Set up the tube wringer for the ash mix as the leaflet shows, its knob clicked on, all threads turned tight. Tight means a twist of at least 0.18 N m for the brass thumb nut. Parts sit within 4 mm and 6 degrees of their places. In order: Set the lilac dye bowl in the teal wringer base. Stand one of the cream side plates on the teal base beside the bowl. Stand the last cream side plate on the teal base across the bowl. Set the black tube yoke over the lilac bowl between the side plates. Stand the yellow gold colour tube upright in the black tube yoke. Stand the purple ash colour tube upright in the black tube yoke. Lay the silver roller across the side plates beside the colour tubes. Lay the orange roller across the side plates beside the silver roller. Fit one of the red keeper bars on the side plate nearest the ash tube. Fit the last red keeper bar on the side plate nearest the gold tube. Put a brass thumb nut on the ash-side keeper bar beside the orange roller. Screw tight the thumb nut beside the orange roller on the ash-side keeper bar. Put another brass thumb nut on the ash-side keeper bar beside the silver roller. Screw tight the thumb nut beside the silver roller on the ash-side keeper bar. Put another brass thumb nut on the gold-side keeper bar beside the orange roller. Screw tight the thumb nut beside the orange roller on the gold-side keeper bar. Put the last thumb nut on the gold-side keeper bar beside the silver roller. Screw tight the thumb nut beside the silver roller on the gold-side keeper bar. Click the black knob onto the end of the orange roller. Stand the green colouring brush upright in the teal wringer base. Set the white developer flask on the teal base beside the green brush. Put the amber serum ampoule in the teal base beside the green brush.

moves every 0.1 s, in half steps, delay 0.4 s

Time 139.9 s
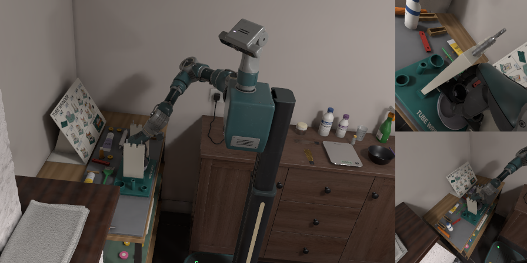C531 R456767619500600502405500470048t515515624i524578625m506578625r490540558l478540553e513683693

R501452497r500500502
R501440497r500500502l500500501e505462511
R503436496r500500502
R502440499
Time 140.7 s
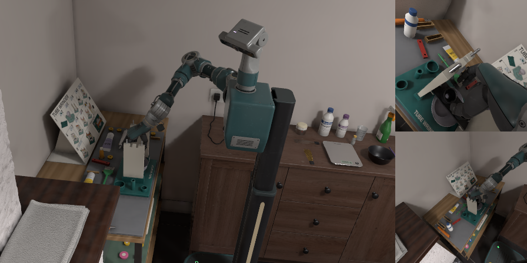C531 R456753619499600502405500470049t515514624i524579625m506579625r490540566l478539560e514676695

hold
hold
hold
hold
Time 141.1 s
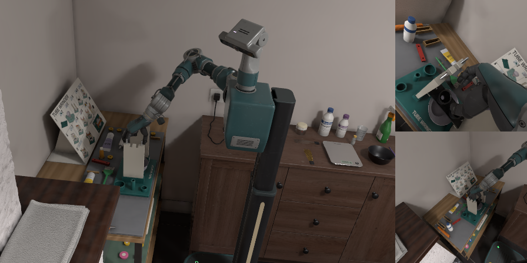C531 R456747619499600502405500470049t515514624i524579625m506579625r490540566l478539560e516673696

R504500498
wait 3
R499498498
R489496496502500504500
R471494492508498507500
R446488487513498513500e469514478
R422480479519500520500e456526466
R406472469523502524500e443528453
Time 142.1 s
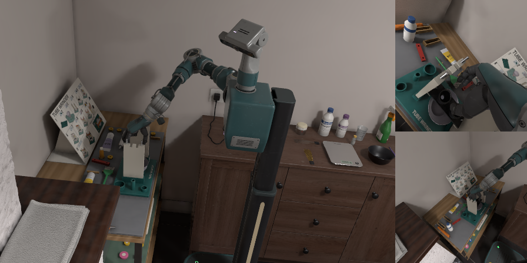C531 R456747619500600502405500470049t515514624i524579625m506579625r490540566l478539560e516673696

R396462458525504528500e435536439
R394454450523510529500e437548429
R401450445519516529500e441556418
R412450441514520524500e445558409
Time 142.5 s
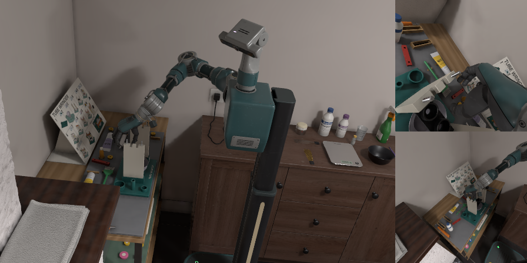C531 R445744617491599511405495469049t515514624i524579625m506579625r490540566l478539560e509675691

R429456444512524519500e453564403
R447466448510526511500e462560403
R465478457507528505500e473556406
R480486465503528501500e484552414
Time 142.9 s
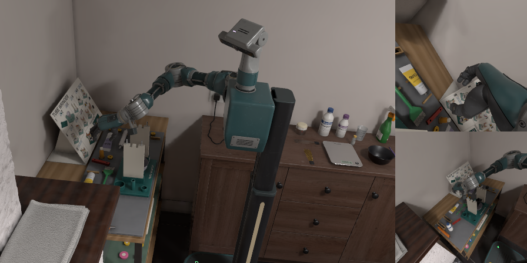C531 R420734608473592529405480475049t515514624i524579625m506579625r490540566l478539560e496684676

R494496474503524496500e491542428
R501502479502518495500e496532444
R502504486501512497500e498520461
R503502492e499510480
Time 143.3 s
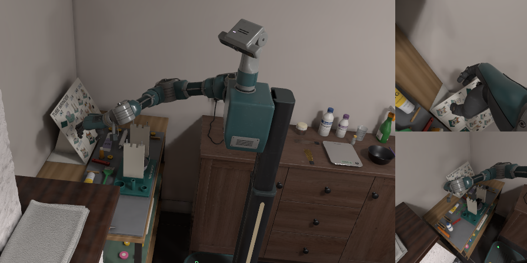C531 R410728599475588539403476492049t515514624i524579625m506579625r490540566l478539560e487696656

R504500498500502500500
R504498498
hold
hold
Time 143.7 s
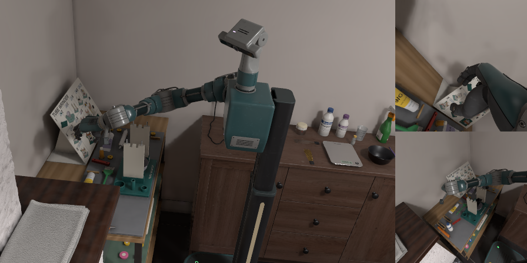C531 R409729595483589542402479504049t515514624i524579625m506579625r490540566l478539560e486703644

hold
R502494477496486497500t500502500i500498500m500498500
R502486454493472495500t500503500m500499500
R504478433488458490500t500509499i499496499m500496499r500500498l501501499
R503474418485446488500t500501500i500499500m500499500r501500500l501500500
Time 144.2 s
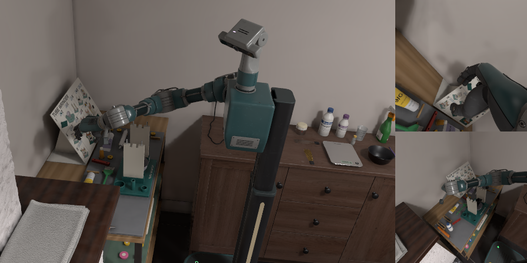C531 R410728595483589542402479504049t515514624i524579625m506579625r490540566l478539560e486704644

R503470409482438491500t500506499i500496499m500496499r500500499l500500499
R504466406480434496500t500498500i500500501m500499500r500500501l500500501
R509462411479434506500
R513460419476438519500e505502520
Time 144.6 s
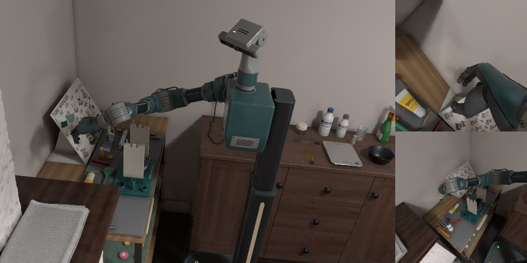C531 R409726585479592532403484483041t515520624i524576625m506576625r490540565l479539559e486703643

R517460436474444533500
R519462450473452545500
R521464462472460552500
R520466472472466556500
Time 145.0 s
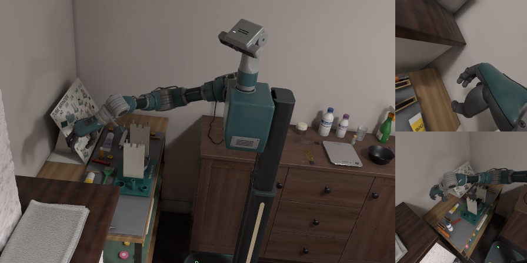C531 R410718565469595507421478443041t515519624i524576626m506575625r490540566l479539560e485702643

R515468486470476560500
R509472504468490561500
R497482538472514555500
R482494567475538544500
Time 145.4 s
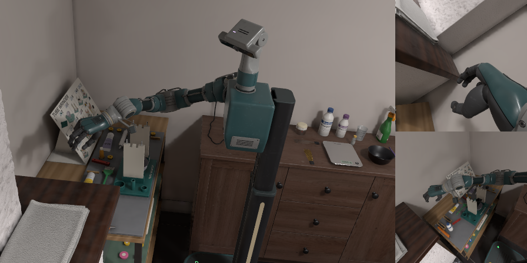C531 R412709554442578477455446429042t515518624i524576626m506575625r490540566l479539560e490707650

R472508590479556529500
R466524600483566515500
R469550599488570499500e602564330
R476578586492566484500e582532347
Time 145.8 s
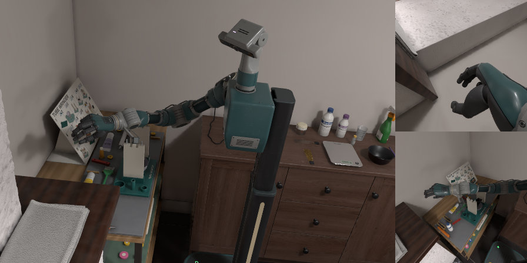C531 R411703558417543465483420442042t515518624i524576626m506575625r490540566l479539560e503725650

R491602563497554468500e551512405
R502614539501544457500e520504470
R509618527501536453500e494500514
R511618521501532453500e474494538
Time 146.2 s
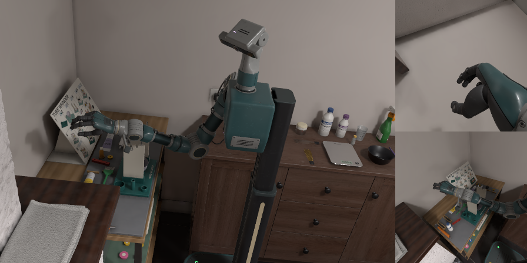C531 R405709579406535501467413462042t515518624i524576626m506575625r490540566l479539560e525745622

R510618520502528452500e460488545
R509618518504528451500e447480542
R508614516502526452500e443474533
R508606516502526454500e445470519
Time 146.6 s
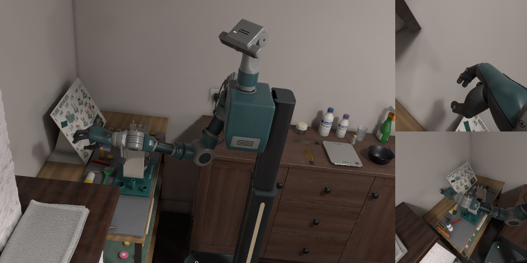C531 R405734588425561526434428477042t515518624i524576626m506575625r490540566l479539560e531747613

R508592516501522462500e458476497
R506576512502518468500e465478489
R505558506501512475500e467478492
R504542504500510482500e469478500
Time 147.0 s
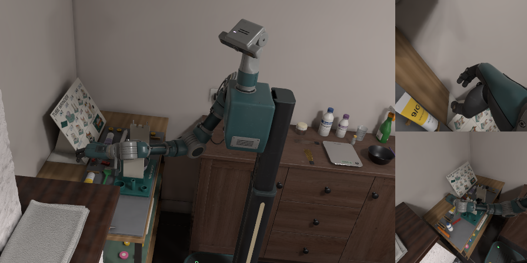C531 R407759593456581539411455492042t515518624i524576626m506575625r490540566l479539560e521744621

R504524503499506489500e480486501
R501506502500502496500
hold
hold
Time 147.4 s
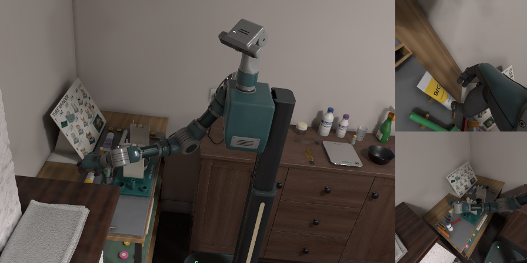C531 R409774596479588543403476503042t515518624i524576626m506575625r490540566l479539560e513739621

hold
hold
hold
hold
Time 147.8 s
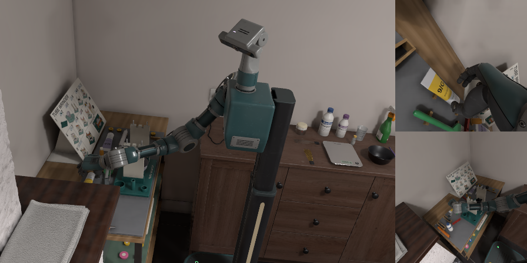C531 R409776596483589543402479505042t515518624i524576626m506575625r490540566l479539560e511737621

hold
R503478483496488502500
R503456467492476502500
R504434451487462505500
R503420440482454505500
R502410434480448505500
R501402430481444507500e468474552
R499400431481446512500e457460562
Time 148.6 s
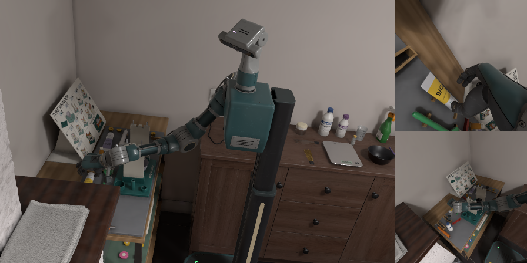C531 R409774594480589541402478500042t515518624i524576626m506575625r490540566l479539560e512738623

R493396437479450517500e460460549
R483394444479458529500e472470530
R474392453477468539500
R465394466477482547500
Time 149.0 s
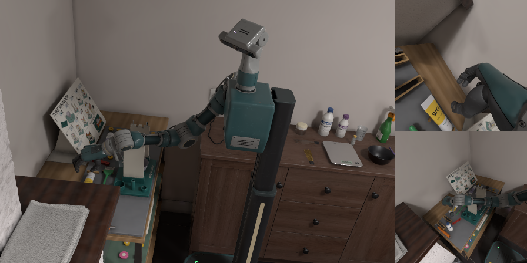C531 R409754578464592517410471466042t515518624i524576626m506575625r490540566l479539560e510736631

R461398481476496555500
R469420514479518556500
R478448549483540547500
R495492579490558525500e581562394
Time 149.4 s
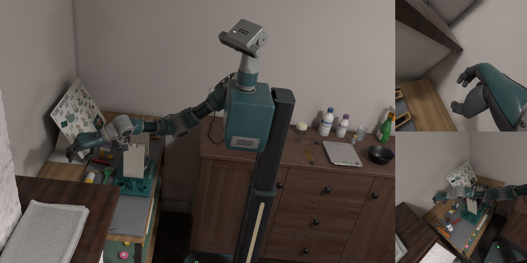C531 R405732566445583491432450447042t515518624i524576626m506575625r490540566l479539560e504729639

R507530593496566506500e570544413
R515566587501562488500e544524462
R519590569503552476500e513508509
R521606546505538466500e489494539
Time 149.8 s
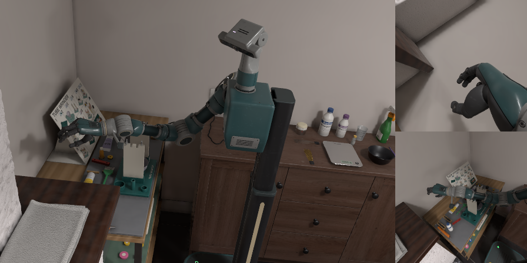C531 R397713569418556489452421461042t515518624i524576626m506575625r490540566l479539560e511737628

R522616529506528459500e472484552
R522618520507520456500e466480544
R522618518507518456500e478486514
R521612514505518457500e489494483
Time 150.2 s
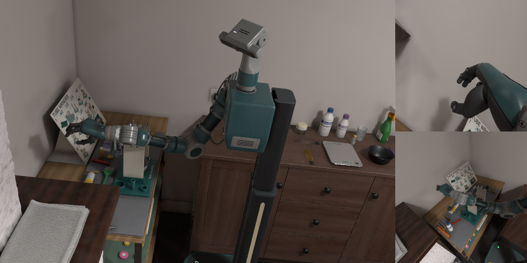C531 R399725587423560522436424484042t515518624i524576626m506575625r490540566l479539560e520743620

R521604510504516460500e491496469
R516590510503514465500
R513574509503510470500
R510558506502508477500
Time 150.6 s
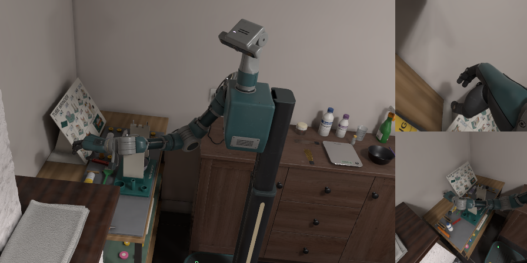C531 R404750593449578535415447494042t515518624i524576626m506575625r490540566l479539560e515740628

R509542504501506484500e485490492
R505522502501504493500e487490502
hold
hold
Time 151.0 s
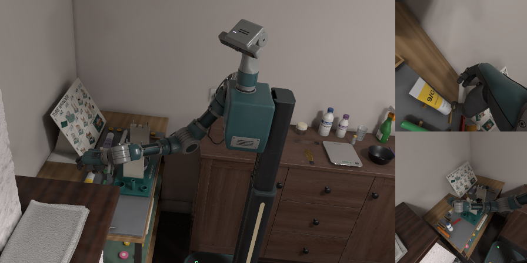C531 R408770595475588541404471502042t515518624i524576626m506575625r490540566l479539560e514739622

hold
R506484477500486504500
R510470453501472511500
R515454427501460515500
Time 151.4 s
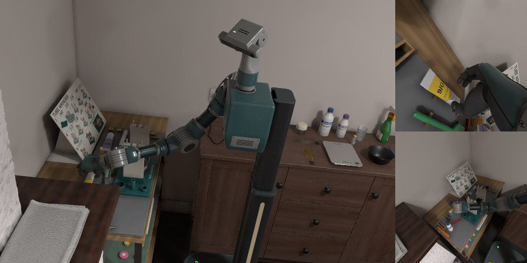C531 R409777596482589542403478505042t515518624i524576626m506575625r490540566l479539560e512738621

R518442412499450521500
R519434401498442523500
R518432399499440525500e497498535
R519426401495440530500e490492538
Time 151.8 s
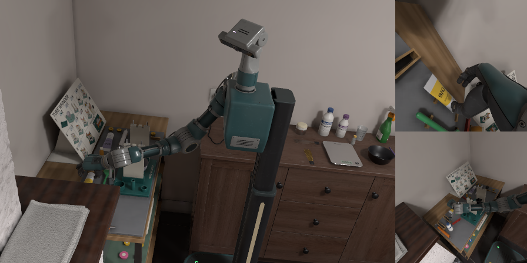C531 R410772590473588540404473493042t515518624i524576626m506575625r490540566l479539560e513739623

R521418409488442533500
R523406430476450537500
R524404454464464540500
R516438487464488536500
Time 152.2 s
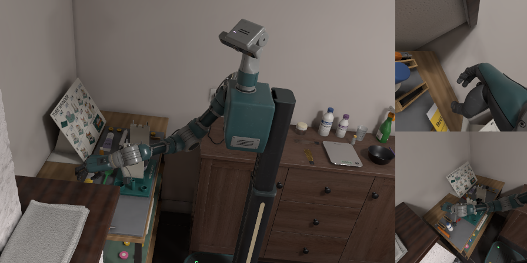C531 R412758569445580523421458456042t515518624i524576626m506575625r490540566l479539560e515740628

R505480515470510529500
R497512533476526523500e605550398
R490550552488542508500e585532403
R485582568497554490500e541512443
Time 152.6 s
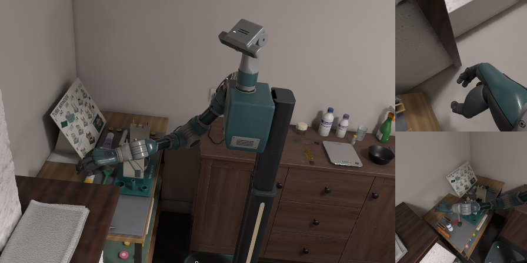C531 R416739555423563489452431446042t515518624i524576626m506575625r490540566l479539560e517740635

R482590581503556474500e492498493
R485588586506552463500e459488525
R488586587508548453500e442480532
R490580581509544451500e445478515
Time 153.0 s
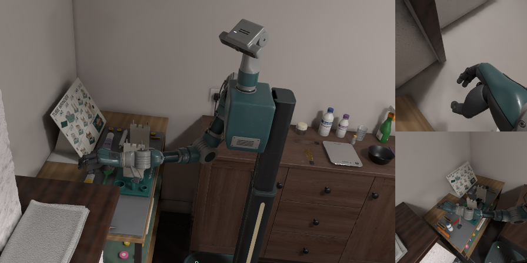C531 R415744564415553500450420466042t515518624i524576626m506575625r490540566l479539560e535749620

R492568569508536453500e456480493
R495556556505530462500e461480489
R497544542503522471500e462480497
R497530530504516478500e468484498
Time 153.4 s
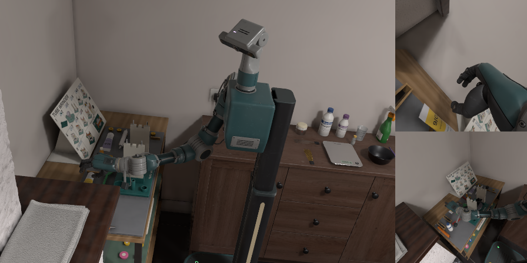C531 R412763583438573529422439487042t515518624i524576626m506575625r490540566l479539560e529747622

R499516516503510487500
hold
hold
R502498499
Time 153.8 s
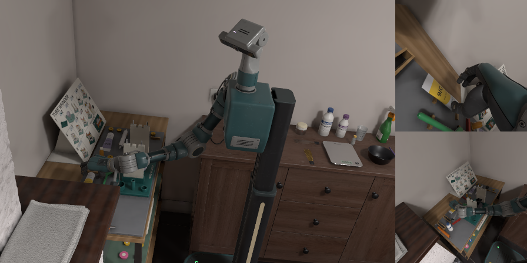C531 R412775595466584541408462502042t515518624i524576626m506575625r490540566l479539560e521743622

R500498496500498500500
R499494476494490501500
R497490450486480503500
R494484422478470505500
R489478403472462507500
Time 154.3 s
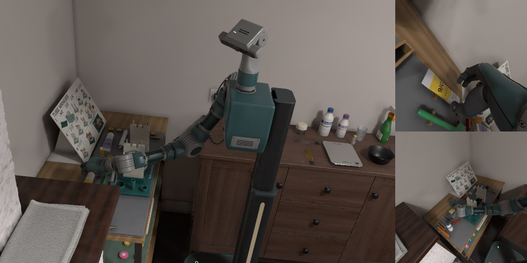C531 R412777596470585543406465505042t515518624i524576626m506575625r490540566l479539560e519742621

R487472390470458511500
R488466387469456514500e483490502
R491454388473456522500e483490502
R491440397476460532500e486490498
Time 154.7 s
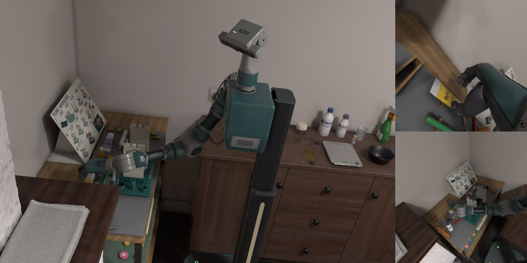C531 R410775586464588531407464496042t515518624i524576626m506575625r490540566l479539560e519742621

R494422409480466541500e489492496
R495410424484474548500e494494492
R493412468494498550500e505502484
R489420514501522547500e506504486
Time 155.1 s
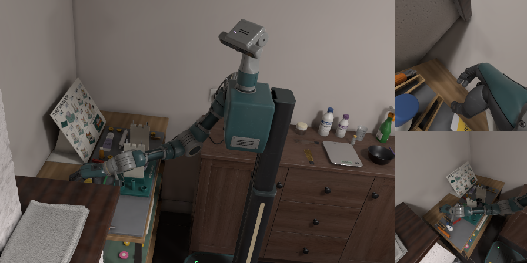C531 R407768562450587500416451477042t515518624i524576626m506575625r490540566l479539560e517741620

R485444564506544530500e493496508
R484474598509558513500e482490518
R487502616511562499500e485492510
R493524615512560485500e487492505
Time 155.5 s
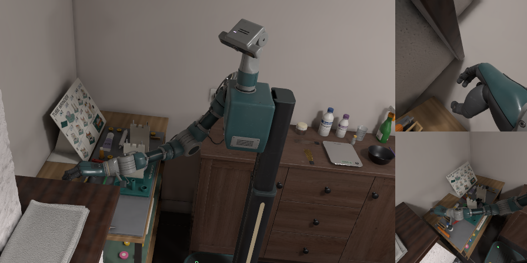C531 R404750548427566483440426471042t515518624i524576626m506575625r490540566l479539560e516740619

R502550606512548467500e494496501
R512572590511536452500e501500497
R521588572509524442500e504502496
R526592556505514439500e500500496
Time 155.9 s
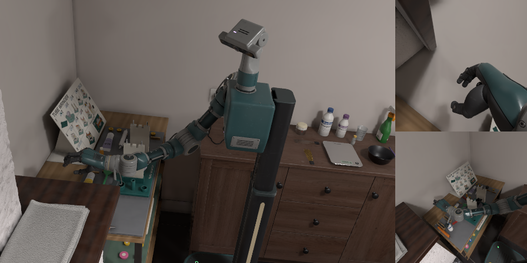C531 R401743563417555510444419485042t515518624i524576626m506575625r490540566l479539560e514739621

R524584544502510445500e496498497
R521570537502506454500
R515552526503504465500
R512540519501504475500e485488501
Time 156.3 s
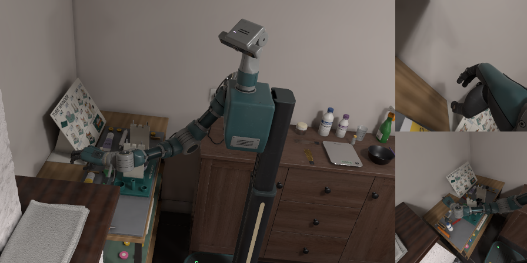C531 R403757587446575539419441500042t515518624i524576626m506575625r490540566l479539560e514739621

R507522510499504485500e485488505
hold
hold
hold
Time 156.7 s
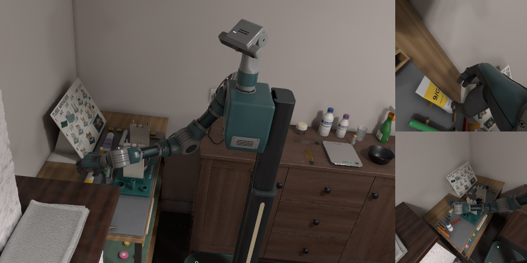C531 R408772594474587542405469504042t515518624i524576626m506575625r490540566l479539560e513739621

R506484481496490502500
R511470461490480503500
R516454438485472505500
R519442423480466505500
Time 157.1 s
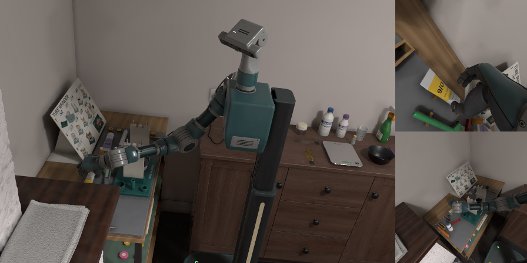C531 R409777596483589542403479506042t515518624i524576626m506575625r490540566l479539560e511737621

R521434413479460506500
R521430409477456507500
R518428406474456511500e482488531
R514428408472458516500e477482539
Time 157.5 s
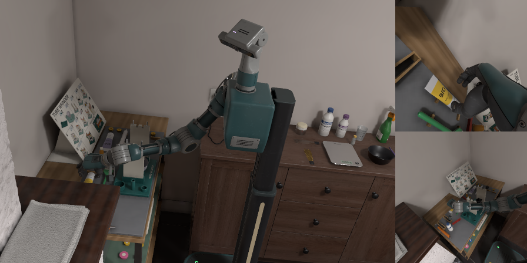C531 R411771589476591534403476495042t515518624i524576626m506575625r490540566l479539560e514739623

R506432419470462529500
R498434429468470543500
R489444461469488554500
R482456496472506556500
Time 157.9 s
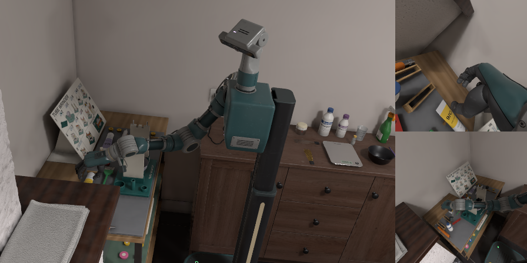C531 R414757569464593509410468471042t515518624i524576626m506575625r490540566l479539560e514739626

R481480539482526545500e586546427
R483498573493542530500e580534424
R488526591504550512500e549518460
R493550593511550495500e509504509
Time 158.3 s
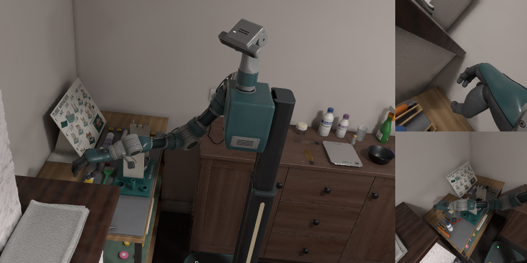C531 R412742555440578482430438464042t515518624i524576626m506575625r490540566l479539560e516740629

R499572586518546478500e477492543
R503586577520540465500e459484548
R507590563521534458500e466486522
R509588554520528456500e476490492
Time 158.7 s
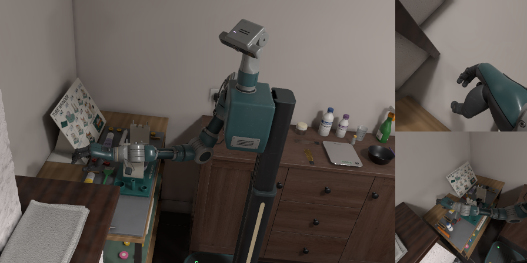C531 R408741568421561495440422484042t515518624i524576626m506575625r490540566l479539560e530747617

R508578543516524461500e482490478
R506566538514520466500
R506552530511516472500e477488489
R505540522508512480500e472486503
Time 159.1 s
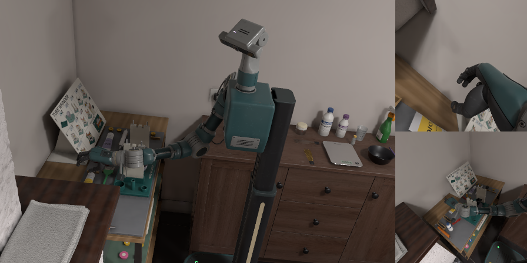C531 R409758585439575525422438495042t515518624i524576626m506575625r490540566l479539560e525745625

R503524514505508488500e479488506
hold
hold
hold
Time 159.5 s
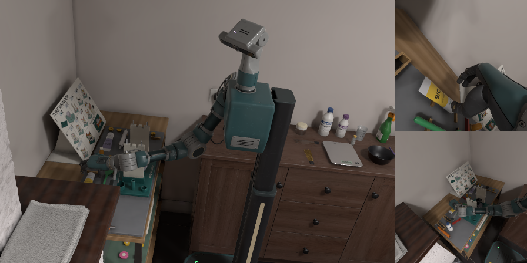C531 R411773594464585540408460502042t515518624i524576626m506575625r490540566l479539560e521743621

hold
R506484481499490498500
R510466462496478497500
R515446441496464496500
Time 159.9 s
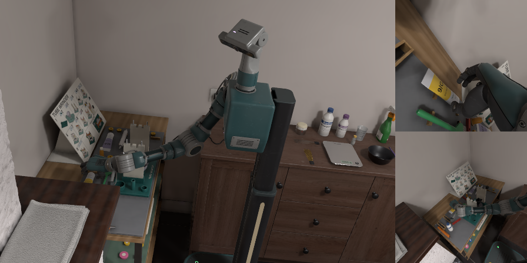C531 R411777596470585543406465505042t515518624i524576626m506575625r490540566l479539560e518742622

R519434427496456496500
R521424418495452494500e485490523
R519418414493448495500
R513412419491446500500
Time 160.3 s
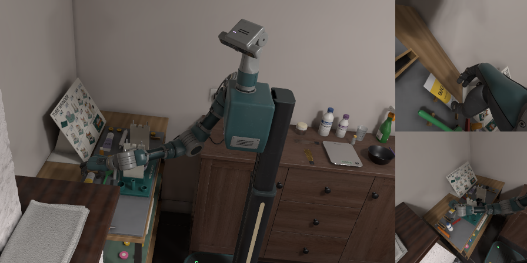C531 R412772591467586538406466496042t515518624i524576626m506575625r490540566l479539560e519742623

R506406428489448510500
R494398447486452525500
R482398469481460539500
R481416498478480549500
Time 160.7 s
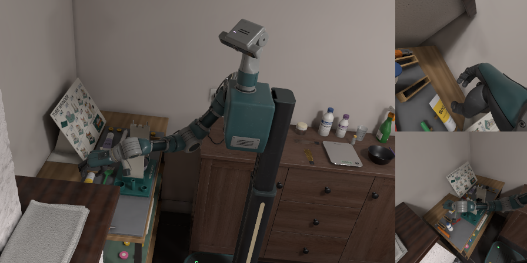C531 R416756573459589522412469464042t515518624i524576626m506575625r490540566l479539560e517741627

R488442522474504551500
R508484538476526541500
R521518546480544530500
R523556555487554513500e615548395
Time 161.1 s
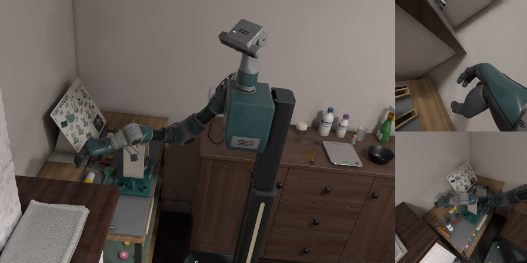C531 R413735563438579497436448444042t515518624i524576626m506575625r490540566l479539560e512737634

R519584560493558495500e570522435
R505598563499554480500e512502487
R491604558504546469500e465490520
R484604553507536461500e437480534
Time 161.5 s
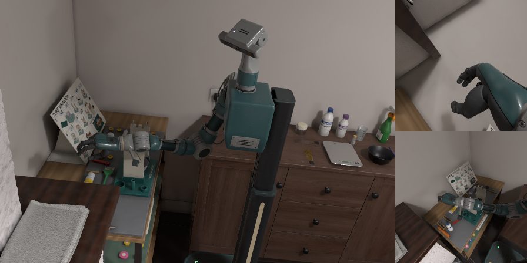C531 R414733572420559502444425466042t515518624i524576626m506575625r490540566l479539560e529747625

R483600547508530458500e432476525
R486588539507526461500e446476500
R488572533507522465500e459480480
R491556522504516473500e466482481
